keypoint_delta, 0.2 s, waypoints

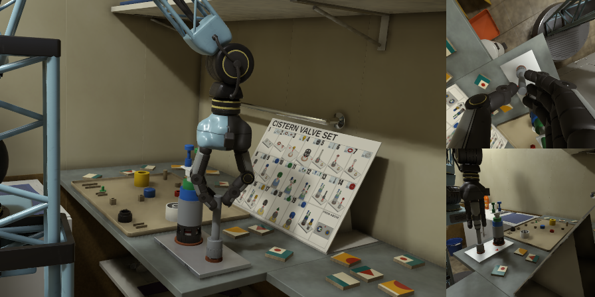R 12 291 962, -1 100 0, -100 -1 -5, 15, tips 0 -17 175, 30 15 178, 0 21 179, -30 16 178. Base. Camera 447, 1 19 98, 100 -6 0

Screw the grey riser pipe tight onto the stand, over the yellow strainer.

R501500500484500499514500501t500517492i500491496m500487495r500491496 B500500500
